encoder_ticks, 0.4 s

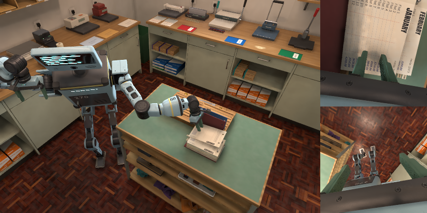R joints 164 40 -85 98 -49 115 -111, 382 -202 434, 0 0 -100, 0 -100 0, 110. L joints 111 15 81 77 -65 -82 -42, 456 733 105, 24 29 -93, 75 -66 -1, 28. Torso joints 370. Base. Camera 1314 334 1166, -72 11 -69, 15 99 0
3911,2508,1080,3167,1495,3361,786,110,3309,2223,2973,2925,1314,1114,1565,28,370,0,0,2048

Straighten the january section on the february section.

3909,2509,1079,3168,1495,3360,787,110,3288,2218,3000,2923,1329,1140,1562,28,371,0,0,2048
